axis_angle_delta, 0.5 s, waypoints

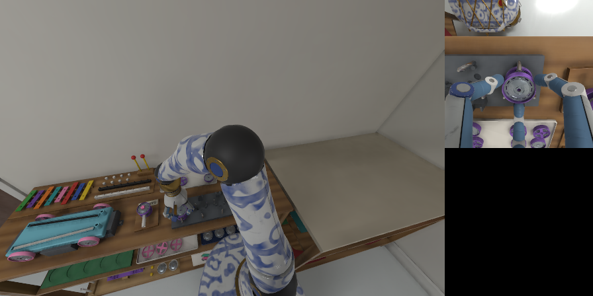R 364 242 851, -1 0 -100, 50 87 0, 55, tips 0 -35 147, 31 18 147, -31 18 146. Base. Camera 22 133 1485, 73 -17 -66, -22 -98 0

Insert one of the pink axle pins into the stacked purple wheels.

position: 2.0 -2.3 2.8; rotation: 0.16 -0.12 0.98 0.3; gripper: 6.1; thumb: 0.0 -0.2 0.0; index: 0.2 0.1 0.0; middle: -0.2 0.1 0.0
base: 0.0 0.0 0.0
